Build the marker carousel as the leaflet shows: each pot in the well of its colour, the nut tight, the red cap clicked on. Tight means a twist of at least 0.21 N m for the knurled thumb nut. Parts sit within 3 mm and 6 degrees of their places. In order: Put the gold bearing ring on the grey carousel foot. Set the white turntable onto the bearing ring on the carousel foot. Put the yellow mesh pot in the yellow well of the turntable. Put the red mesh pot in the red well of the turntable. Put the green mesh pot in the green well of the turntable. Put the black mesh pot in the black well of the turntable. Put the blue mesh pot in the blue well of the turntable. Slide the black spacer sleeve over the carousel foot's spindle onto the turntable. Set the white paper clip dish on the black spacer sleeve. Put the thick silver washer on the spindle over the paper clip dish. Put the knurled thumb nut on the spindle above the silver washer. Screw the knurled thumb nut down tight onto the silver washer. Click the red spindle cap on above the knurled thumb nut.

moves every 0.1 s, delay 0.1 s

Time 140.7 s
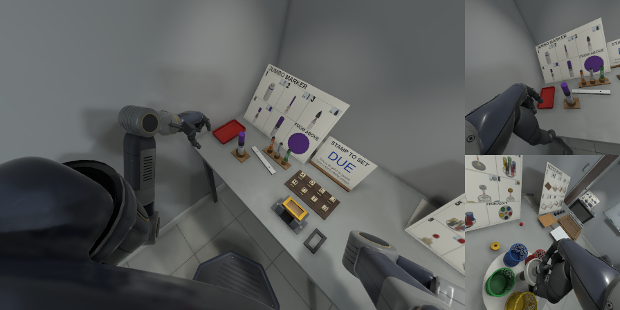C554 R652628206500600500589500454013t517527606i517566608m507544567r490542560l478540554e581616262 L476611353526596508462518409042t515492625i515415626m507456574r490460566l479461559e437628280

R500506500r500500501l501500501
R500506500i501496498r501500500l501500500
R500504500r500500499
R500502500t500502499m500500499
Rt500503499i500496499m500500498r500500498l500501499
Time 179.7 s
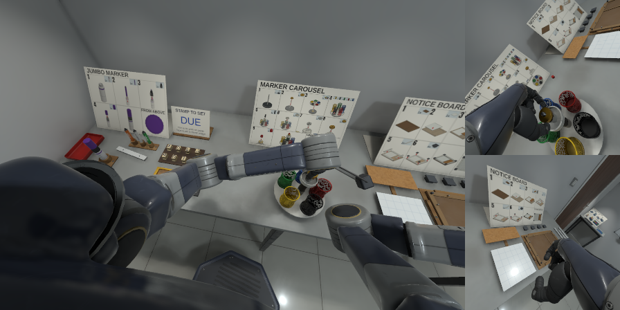C554 R648607276503599513590491543022t517521607i517572608m506544574r490540566l479539560e571608276 L568622323500600500434500425019t512477624i517430625m506455569r490458562l479459556e481607314

Lt502482496i502518496
Lt498483496i502517495
Li503517495
Lt498483496
Lt498482496i504517495
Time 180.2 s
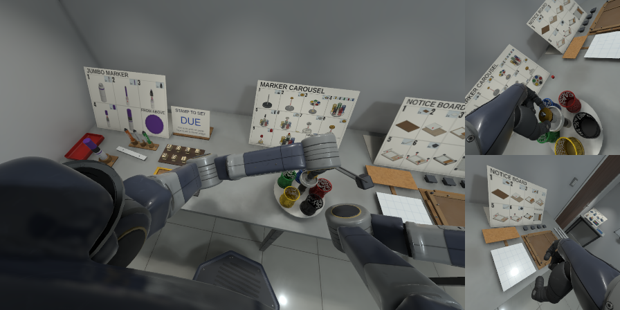C554 R648607276503599513590492543022t517521607i517572608m506544574r490540566l479539560e571608276 L568622322500600500434500425014t513473624i516434625m506455569r490458562l479459556e481607314

Lt498481496i504518495
Lt498480496
Lt500479497i502519495
Lt502479497
Lt504479497i499518494
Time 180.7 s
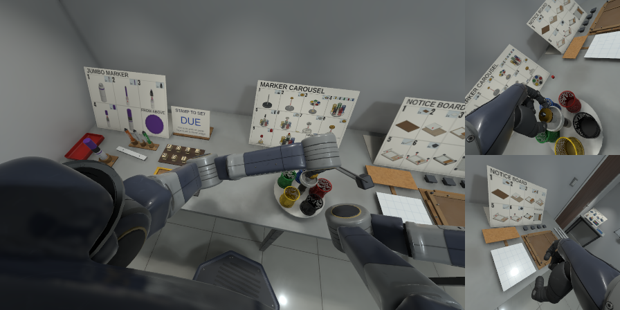C554 R648607276503599514590491543022t517521607i517572608m506544574r490540566l479539560e571608276 L568622323500600500434500425009t503470625i526437626m506455569r490458562l479459556e481607314

Lt496497500i503502500
Lt495500500i504499500
Lt497502500i504498500
Lt502505500i500495500
Lt509508500i492492500
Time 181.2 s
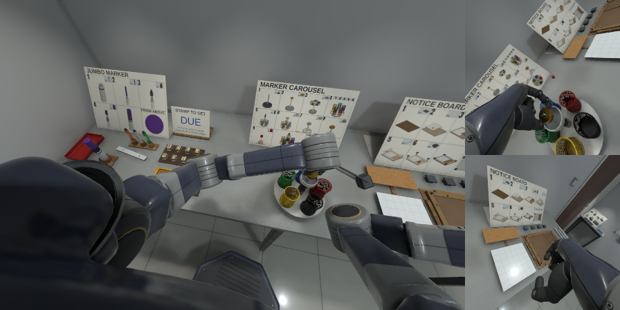C554 R648607276503599513590492543022t517521607i517572608m506544574r490540566l479539560e571608276 L568622323500600500434500425007t496469625i533438625m506455569r490458562l479459556e481607314

Lt515509500i486492500
Lt515506499i486495499
Lt509499499i491502499
Lt505489498i497511498
Lt502483497i500517497
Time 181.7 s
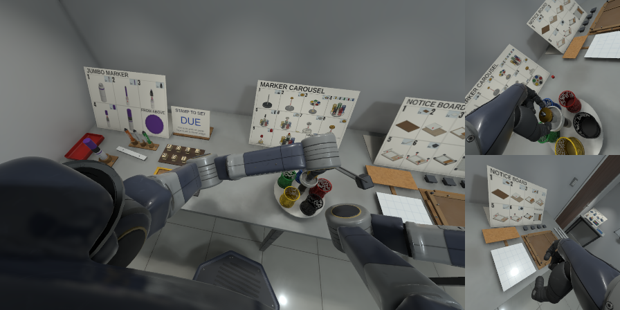C554 R648607276503599513590491543022t517521607i517572608m506544574r490540566l479539560e571608276 L568622323500600500434500425017t514476624i516431625m506455569r490458562l479459556e481607314

Lt498483496i502518496
Lt498483496
Lt498483496i504517495
L498500500t498482496i505517495
Lt498481495i505518494
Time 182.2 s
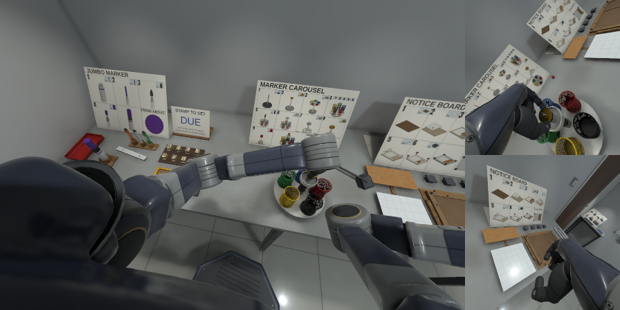C554 R648607276503599514590492543022t517521607i517572608m506544574r490540566l479539560e571608276 L568622323500600500434500425014t512473624i517434625m506455569r490458562l479459556e481607314

Lt498480496
Lt500479496i502519494
Lt501479497
Lt503479497i499519495
Lt497496500i503503500
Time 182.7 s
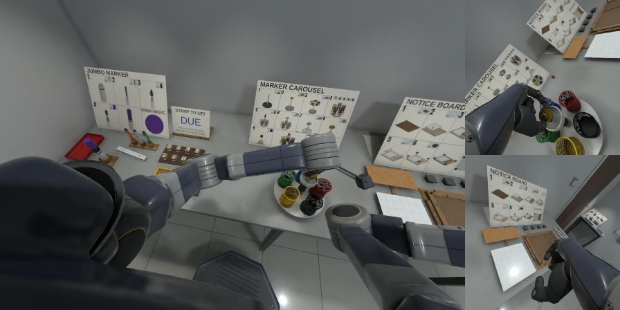C554 R648607276503599514590491543022t517521607i517572608m506544574r490540566l479539560e571608276 L568622323500600500434500425007t502469624i527438625m506455569r490458562l479459556e481607314

Lt496499500i504501500
Lt496501500i504498500
Lt499503500i501497500
Lt506507500i495493500
Lt513508500i488492500
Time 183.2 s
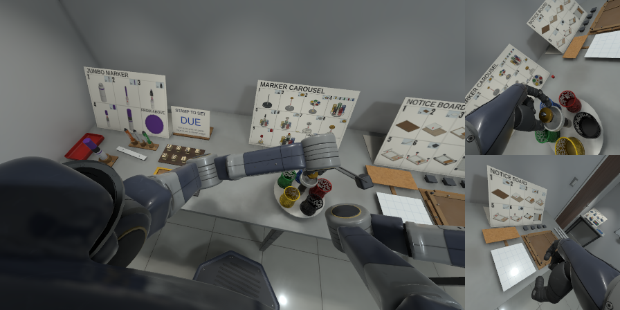C554 R648607276503599513590492543022t517521607i517572608m506544574r490540566l479539560e571608276 L568622323500600500434500425008t497470625i532437625m506455569r490458562l479459556e481607314

Lt516507500i485493500
Lt512502499i489499499
Lt506494498i495507498
Lt503485497i500515497
Lt502482496i502518496
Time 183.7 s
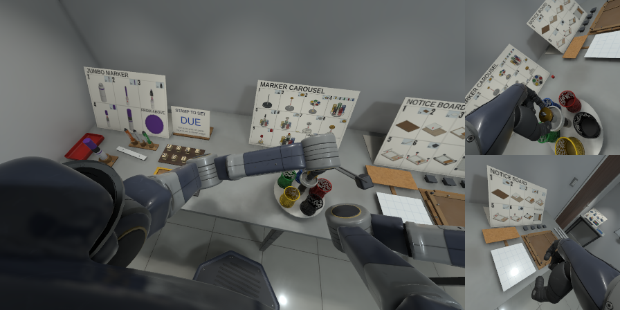C554 R648607276503599513590491543022t517521607i517572608m506544574r490540566l479539560e571608276 L568622323500600500434500425017t514475624i516432625m506455569r490458562l479459556e481607314

Lt498483496
Li503517495
Lt497482496
Li504518495
Lt498480496i504518495
Lt499479496i504519495
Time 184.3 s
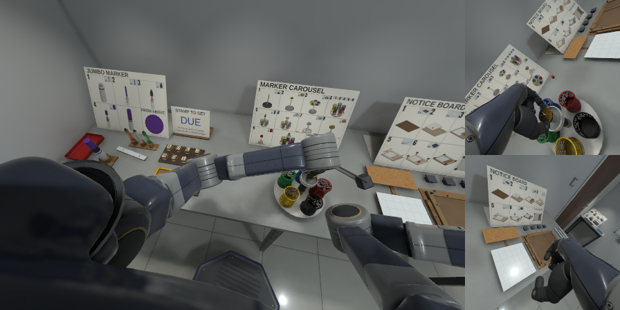C554 R648607276503599514590492543022t517521607i517572608m506544574r490540566l479539560e571608276 L568622323500600500434500425013t510473624i518434625m506455569r490458562l479459556e481607314

Lt500479496
Lt502479496i499519494
Lt505480497
Lt496498500i503502500
Lt495501500i504498500
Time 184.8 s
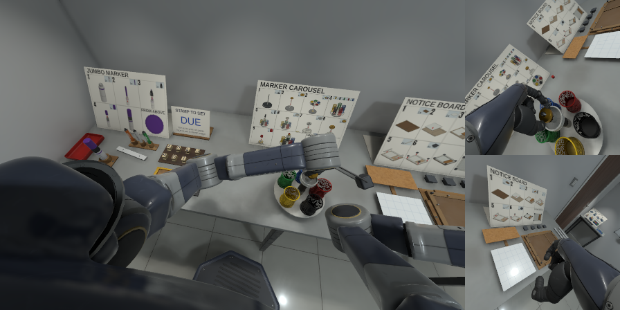C554 R648607276503599513590491543022t517521607i517572608m506544574r490540566l479539560e571608276 L568622323500600500434500425006t501468624i528439625m506455569r490458562l479459556e481607314

Lt497502500i503497500
Lt503505500i498494500
L499500499t510508500i491492500
Lt515508500i485493500
Lt514505500i487497500
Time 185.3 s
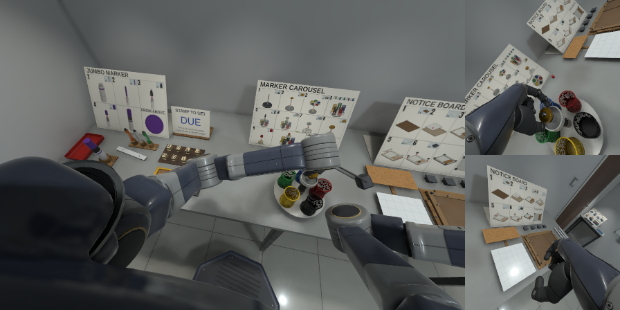C554 R648607276503599513590492543022t517521607i517572608m506544574r490540566l479539560e571608276 L568622323500600500434500425013t501472624i528433625m506455569r490458562l479459556e481607314

Lt509497499i493504499
Lt504488497i498512497
Lt502482496i501517496
Lt498483496i502517496
Lt498483496
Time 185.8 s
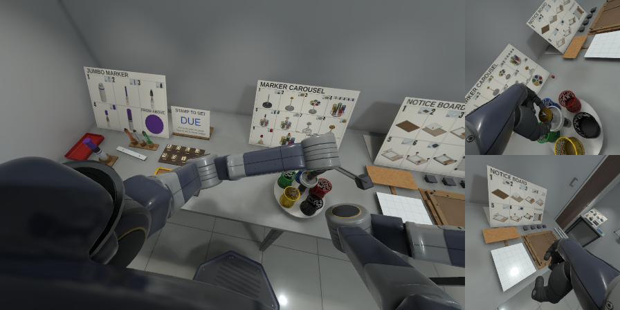C554 R648607276503599513590492543022t517521607i517572608m506544574r490540566l479539560e571608276 L568622323500600500434500425014t514474624i515433625m506455569r490458562l479459556e481607314

Lt498483496i504517495
Lt498482496i505518495
Lt498481496
Lt499480496i503518494
Lt500479496i502519494
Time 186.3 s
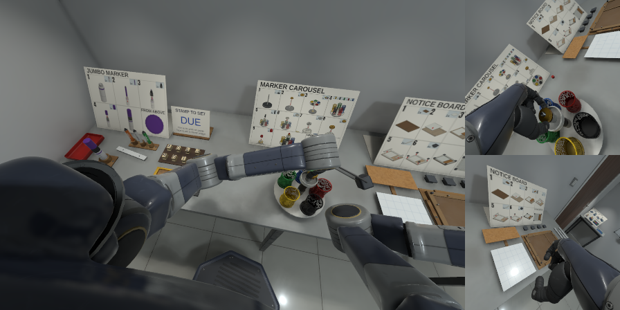C554 R648607276503599513590491543022t517521607i517572608m506544574r490540566l479539560e571608276 L568622323500600500434500425013t508473624i521435626m506455569r490458562l479459556e481607314

Lt502479496
Lt504479497i498518495
Lt497496500i503502500
Lt495499500i504500500
Lt496501500i504498500
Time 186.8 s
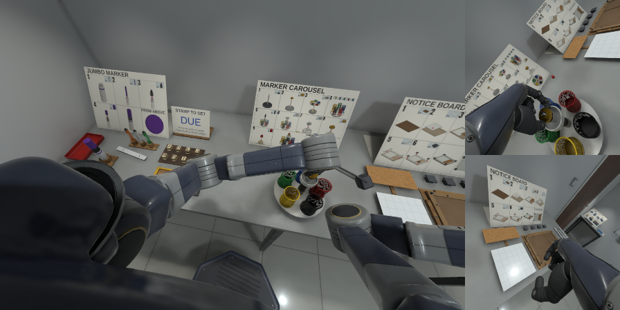C554 R648607276503599513590491543022t517521607i517572608m506544574r490540566l479539560e571608276 L568622323500600500434500425006t500468624i529439626m506455569r490458562l479459556e481607314

Lt500504500i500496500
Lt507507500i493493500
Lt514508500i487492500
Lt516507500i486494500
Lt511501499i490500499
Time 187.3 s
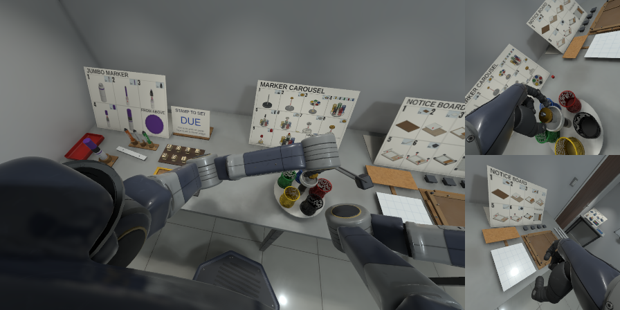C554 R648607276503599513590492543022t517521607i517572608m506544574r490540566l479539560e571608276 L568622323500600500434500425015t504474625i525432626m506455569r490458562l479459556e481607314

Lt505491498i496509498
Lt502483496i500516496
Lt502482496i502517496
Lt498483496i503517496
hold
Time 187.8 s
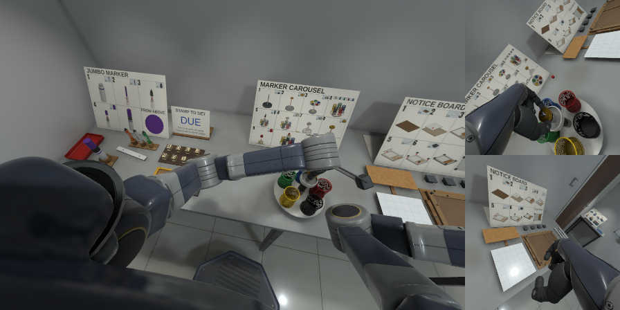C554 R648607276503599513590492543022t517521607i517572608m506544574r490540566l479539560e571608276 L568622323500600500434500425014t514473624i515433625m506455569r490458562l479459556e481607314

Lt497482496i504517495
Li504518495
Lt498480496i504518494
Lt499479496i503519494
Lt501479496
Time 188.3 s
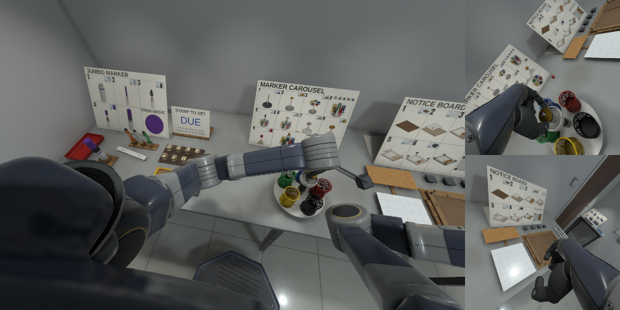C554 R648607276503599514590491543022t517521607i517572608m506544574r490540566l479539560e571608276 L568622323500600500434500425012t507472624i521435625m506455569r490458562l479459556e481607314

Lt503479497i499519495
Lt505480497
Lt496498500i504501500
Lt495501500i505499500
Lt498503500i503497499
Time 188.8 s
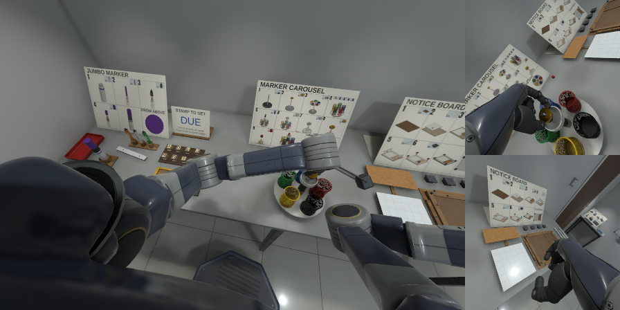C554 R648607276503599513590491543022t517521607i517572608m506544574r490540566l479539560e571608276 L568622323500600500434500425005t499468624i529439626m506455569r490458562l479459556e481607314

Lt504506500i497494500
Lt511508500i489492500
Lt515508500i485493500
Lt513503499i488497499
Lt508495499i494505499
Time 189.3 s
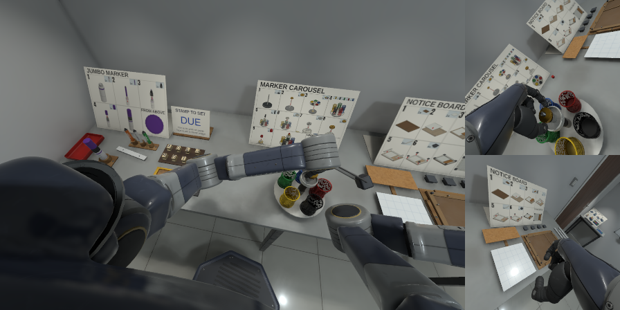C554 R648607276503599513590492543022t517521607i517572608m506544574r490540566l479539560e571608276 L568622323500600500434500425018t507476625i522431625m506455569r490458562l479459556e481607314

Lt504486497i499514497
Lt502482496i501518496
Lt498483496i502517496
Lt498483496i503517496
Lt498483496i504517495
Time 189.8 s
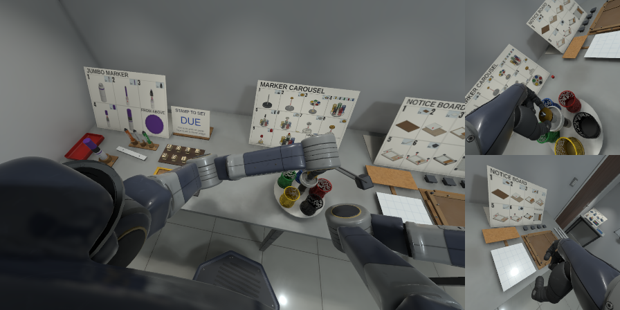C554 R648607276503599513590492543022t517521607i517572608m506544574r490540566l479539560e571608276 L568622323500600500434500425014t513473624i515434625m506455569r490458562l479459556e481607314

Lt498482496i505517495
Lt498480496i505518494
Lt499479496i504518494
Lt500479496i501519494
Lt502479497i499519495
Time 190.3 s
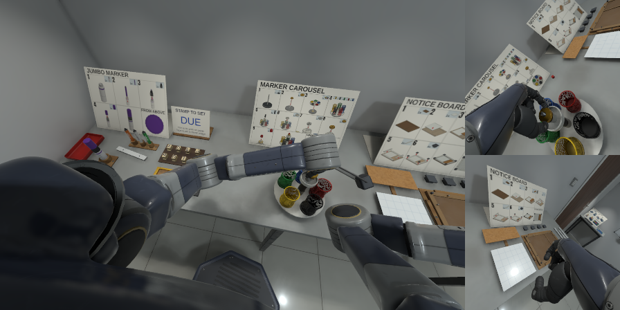C554 R648607276503599513590491543022t517521607i517572608m506544574r490540566l479539560e571608276 L568622323500600500434500425012t507472624i522435625m506455569r490458562l479459556e481607314

hold
Lt497497500i503502500
Lt496500500i504499500
Lt497502500i504498500
Lt501504500i499495500
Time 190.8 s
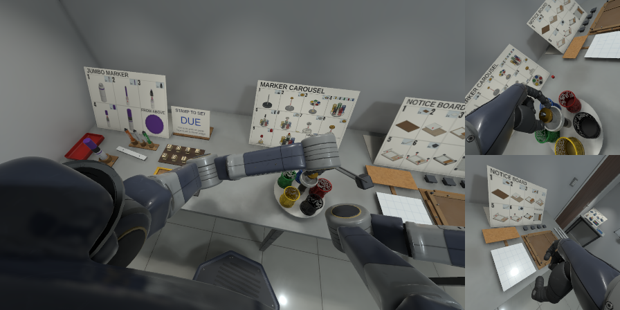C554 R648607276503599513590491543022t517521607i517572608m506544574r490540566l479539560e571608276 L568622323500600500434500425005t498468624i530439626m506455569r490458562l479459556e481607314

Lt509508500i492492500
Lt515509500i486492500
Lt515507500i486495500
Lt510499499i492502499
Lt505489498i498511498
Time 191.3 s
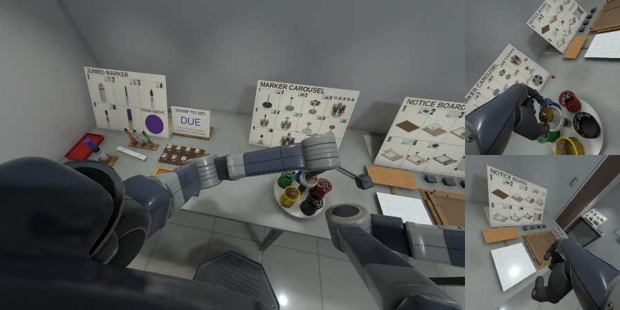C554 R648607276503599513590492543022t517521607i517572608m506544574r490540566l479539560e571608276 L568622323500600500434500425020t510477625i519430626m506455569r490458562l479459556e481607314

Lt502482496i501517496
Lt498482496i502517496
Li502517495
Lt498483496i503517495
Lt498482496i504517495
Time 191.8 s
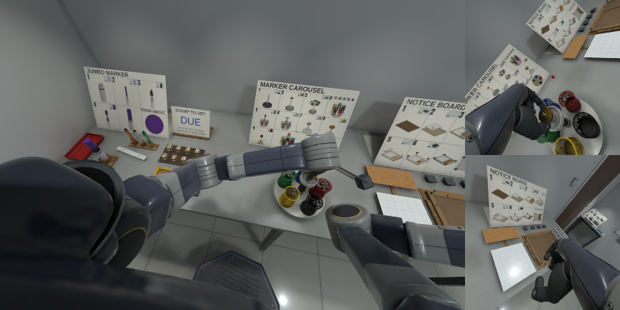C554 R648607276503599514590491543022t517521607i517572608m506544574r490540566l479539560e571608276 L568622323500600500434500425014t513473624i516434625m506455569r490458562l479459556e481607314

Lt498481496i504518495
Lt498480496i503518494
Lt499479496i502519494
Lt501478496i501519494
Lt503479497
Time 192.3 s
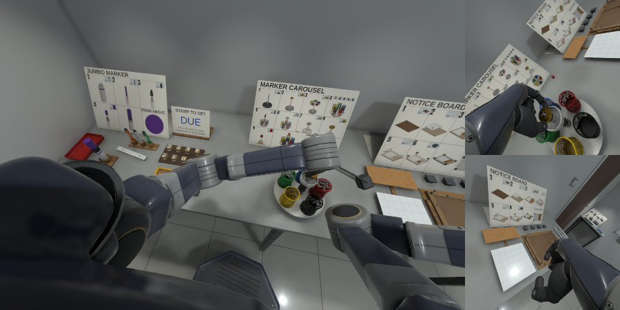C554 R648607276503599514590491543022t517521607i517572608m506544574r490540566l479539560e571608276 L568622323500600500434500425010t503471624i525437625m506455569r490458562l479459556e481607314

Lt497496500i503503500
Lt497499500i504500500
Lt496501500i505499500
Lt499503500i501497500
Lt505506500i495493500
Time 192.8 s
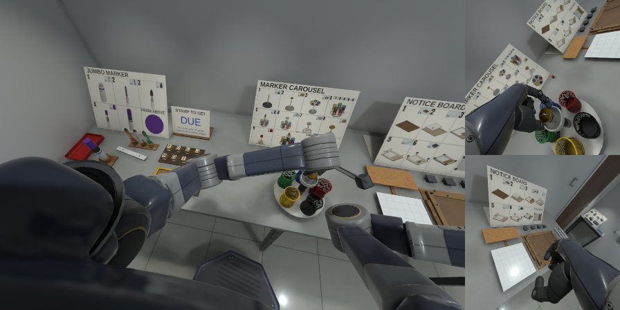C554 R648607276503599513590492543022t517521607i517572608m506544574r490540566l479539560e571608276 L568622323500600500434500425007t497469625i532439625m506455569r490458562l479459556e481607314

Lt513508500i488492500
Lt516507500i485493500
Lt512502499i489499499
Lt507493498i495507498
Lt503485497i500515497
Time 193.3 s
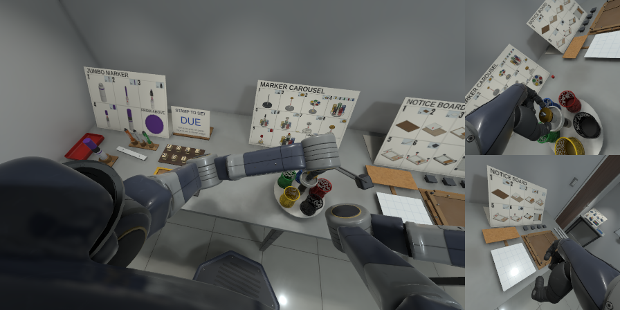C554 R648607276503599513590492543022t517521607i517572608m506544574r490540566l479539560e571608276 L568622323500600500434500425019t513477625i517430625m506455569r490458562l479459556e481607314

Lt502482496i501517496
Lt498483496i502517496
hold
Lt497482496i504517495
Li505517495
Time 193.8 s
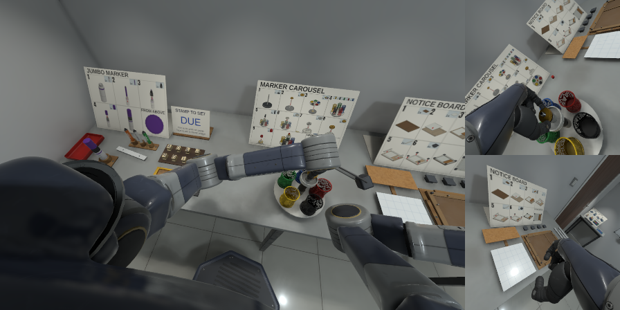C554 R648607276503599514590492543022t517521607i517572608m506544574r490540566l479539560e571608276 L568622323500600500434500425014t512473624i516434625m506455569r490458562l479459556e481607314

Lt498480496i505518495
Lt499479496i503518495
Lt500479496i501519494
Lt502479497
Lt505479497i498518495
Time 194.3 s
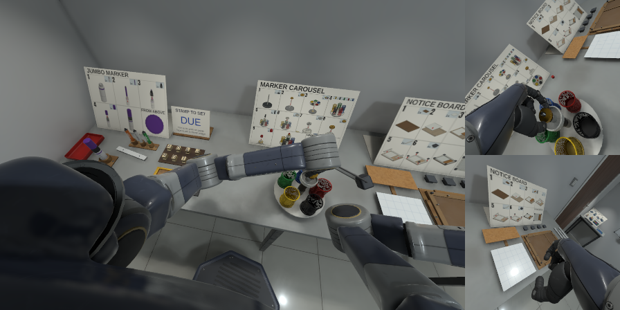C554 R648607276503599514590491543022t517521607i517572608m506544574r490540566l479539560e571608276 L568622323500600500434500425008t502470624i526438625m506455569r490458562l479459556e481607314

Lt497498500i504502500
Lt496501500i505499500
Lt497502500i503497500
Lt502505500i497494500
Lt510508500i490492500
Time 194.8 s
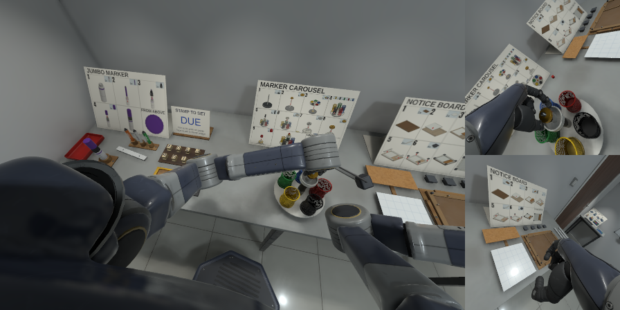C554 R648607276503599513590492543022t517521607i517572608m506544574r490540566l479539560e571608276 L568622323500600500434500425007t496469624i533438625m506455569r490458562l479459556e481607314

Lt515508500i485492500
Lt514505500i487496500
Lt509497499i493503499
Lt504488497i498512497
Lt502482496i501518496
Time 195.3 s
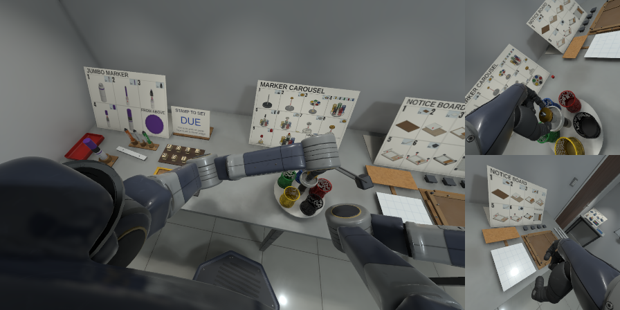C554 R648607276503599513590491543022t517521607i517572608m506544574r490540566l479539560e571608276 L568622323500600500434500425018t513476625i516431625m506455569r490458562l479459556e481607314

Lt498483496i502517496
Lt498483496i503517496
Lt498483496i504517495
Lt498482496i504517495
Lt498481496i504518495
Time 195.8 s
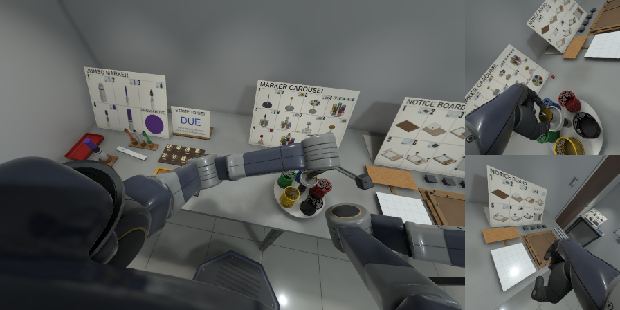C554 R648607276503599514590492543022t517521607i517572608m506544574r490540566l479539560e571608276 L568622323500600500434500425014t511473624i517434625m506455569r490458562l479459556e481607314

Lt499480496i504518495
Lt500479496i503519494
Lt502478496i501519494
Lt504479497i498518494
Lt497496500i502502500
